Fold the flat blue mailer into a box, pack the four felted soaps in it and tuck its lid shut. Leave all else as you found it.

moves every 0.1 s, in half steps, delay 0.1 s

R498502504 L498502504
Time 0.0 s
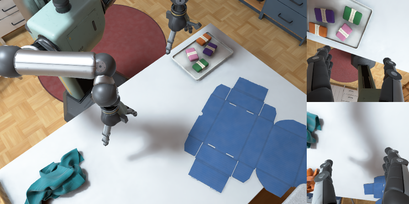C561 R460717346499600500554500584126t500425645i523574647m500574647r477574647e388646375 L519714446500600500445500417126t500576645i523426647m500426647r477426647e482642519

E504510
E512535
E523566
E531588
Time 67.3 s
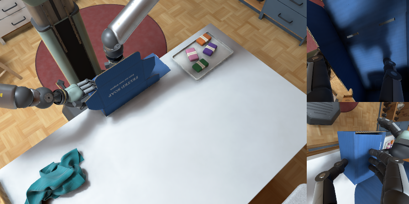C561 R428734391555571544552430549047t500469644i523534646m500534646r477533646e328636351 L454746422497599513523513404126t500576645i523426646m500426647r477426646e506631448

R503512515487506525500t500494502i500499501m500500501r500501501
R509510518480502527500t500487504i500504502
R510512519478498526500i500504502m500503502r500504502
R508516512479498524500t500491502
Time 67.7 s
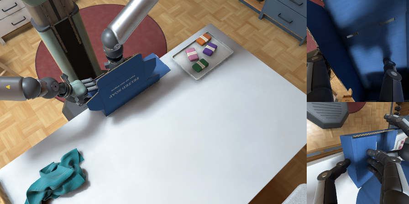C561 R428736393543584534566445552043t500470645i523531646m500531647r477531646e334635349 L454746422497599513523513404126t500575645i523426646m500426647r477426646e506631448

R506518505482500521500t500500501i500500501m500500501r500501500
R503518503483500520500t500508498i500497499m500497499r500497499e579494493
R502516504483500520500i500497499e578492495 Li500500501
R502516504485500518500t500508498i500496499m500496499r500496499
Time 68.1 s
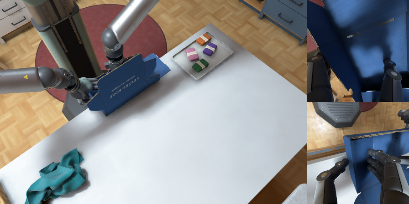C561 R428740393527594522573465559042t500470645i523530646m500530647r477530646e352634347 L454746423497599513523514404126t500576645i523426646m500426647r477426646e506631448

R500516503489500517500 Li500501501
R500514503490500515500i500497500m500497500r500497500
R500514503488500514500t500503500i500497500m500497500
R500516503488500514500t500503500i500497500m500497500r500497500 Lt500490504
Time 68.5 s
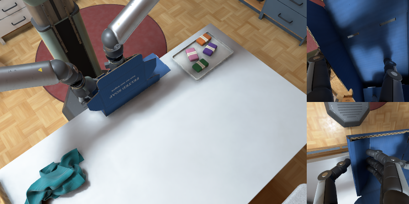C561 R428742393517598513576479561036t500474644i523527646m500527646r477527646e363634347 L454746423497599514523514404126t500577644i523425647m500426647r477426646e506631448

R499516502488500514500t500503500m500497500 Li500502500
R497516503490500515500t500503500i500497500m500497500r500497500 Lt500489504
R497516503490500515500t500503500 Li500502500
R499510504492500509500t500503500m500497500
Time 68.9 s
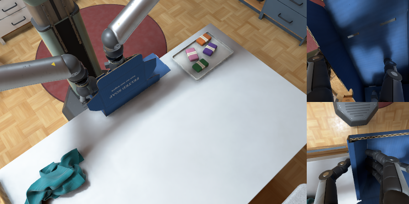C561 R428745392507600506578491562031t500476644i523525646m500525646r477525646e374635349 L454746423497599513523514404126t500577644i523427647m500426647r477426646e506631448

Rt500504499i500497500m500497500r500497500 Lt500489504i500499500
Rt500505499i500497500m500496500r500496500 Lt500489504
Rt500506498i500496499m500496499
R500504503t500506498i500495499m500495499r500495499
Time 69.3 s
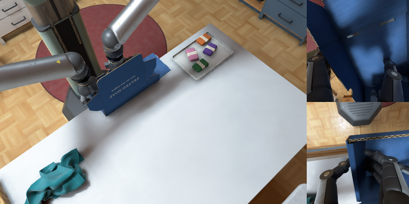C561 R427745392506600504578493562027t500479644i523523646m500523646r477523646e375635350 L454746422497599513523513404126t500576645i523425646m500426647r477426646e506631448

Rt500507498i500495499m500495499r500495499
R500502503t500507498m500495499r500495499
R500500503t500508498i500496499m500495499
R500500503t500509497i500496499m500495499r500496499
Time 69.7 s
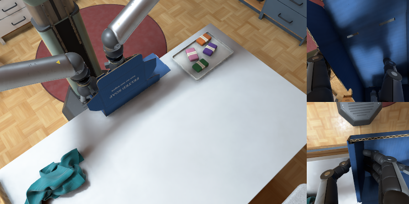C561 R427745392506600504578493562022t500480643i523521646m500521646r477521646e375636350 L454746422497599513523513404126t500576645i523425646m500426647r477426646e506631448

R500500503t500510497i500495499r500495499
R500498503t500511497m500494499r500494499 Li500502501
R499498502t500511496i500494499m500494498
R499498502t500513496i500493499m500493498r500493498
R499498502t500514495i500493498m500492498r500492498
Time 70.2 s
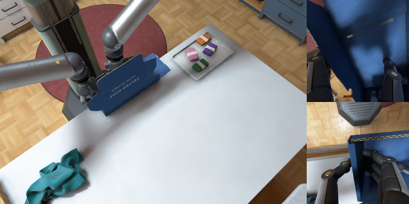C561 R427745392506600504578493562020t500482644i523520646m500520646r477520646e375635349 L454746422497599513523513404126t500575645i523425646m500426647r477426646e506631448

R499498502t500514495i500492498m500492498
R499498502t500515494i500491498m500491498r500491498
Rt500516493i500491497m500490497r500490497 Li500502501
Rt500517493i500490497
R499498502t500518492m500489496r500489496
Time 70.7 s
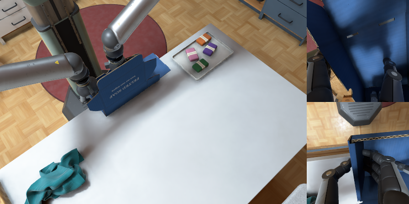C561 R427745392506600504578493562019t500482644i523519646m500519646r477519646e374635349 L454746422497599513523513404126t500575645i523425647m500426647r477426646e506631448

Li500503501
Rt500519491i500489496m500488496r500488496
hold
Rt500521491i500488496m500488496r500487496 Lt500491504i500502500
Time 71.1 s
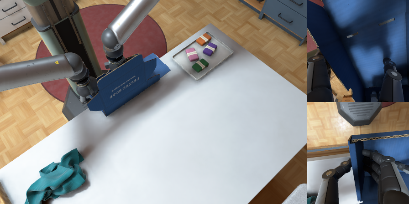C561 R427745392506600504578493562018t500483644i523519646m500519646r477519646e374635349 L454746422497599513523513404126t500575645i523426647m500426647r477426646e506631448

Rt500522490i500488496m500488496
Li500501500
Rt500523489i500488496m500487496r500487495 Lt500491503
Rt500523488i500488496r500487495 Li500499500
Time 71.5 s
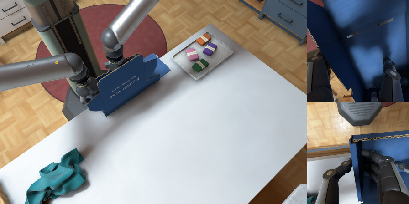C561 R426745392506600504578493562014t500485644i523516646m500516646r477516646e374635349 L454746422497599513523513404126t500575646i523428647m500426647r477426646e506631448

Rt500524487i500488496m500488496 Lt500493502
Rt500524487r500489496
Lt500494502
Rm500492497 Lt500495502
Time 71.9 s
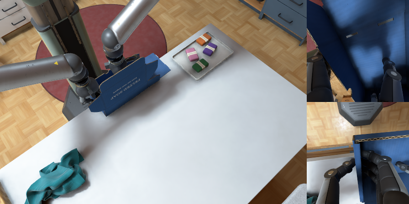C561 R426745391505600504578493562004t500488643i523510644m500510644r477510644e374635349 L454746422497599512523513404126t500574646i523426646m500426647r477426646e506631448

Rt500522488r500491497
hold
Rt500523488 Lt500495502i500501501
Lt500496502
hold
R506500508t500523487i500492497
R506506508
R506512508 Lt500495502
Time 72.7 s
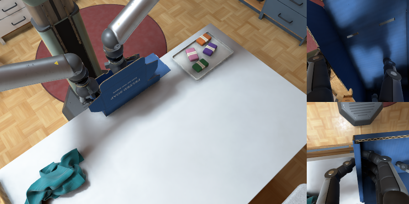C561 R426745391505600504578493562004t500489643i523510644m500510645r477510645e374635349 L454746423497599513523514404126t500576645i523426647m500426647r477426646e506631448

R506518508
R506522508i500491496m500490496r500491496
R506526508 Li500499500
R506518508 Lt500492503
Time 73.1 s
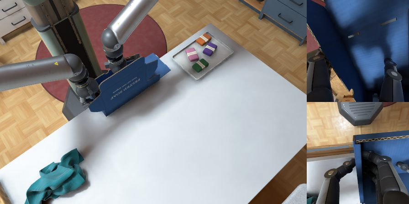C561 R426746391506600504578493563003t500489642i523510644m500510644r477510644e374636349 L454746423497599514523514404126t500578644i523426647m500426647r477426646e506631448

R506506508
R506502508500500503500
R505504507t500520490i500491497m500491497r500491497 Lt500491504
R505504507499500502500t500517492i500493498m500493497r500493498
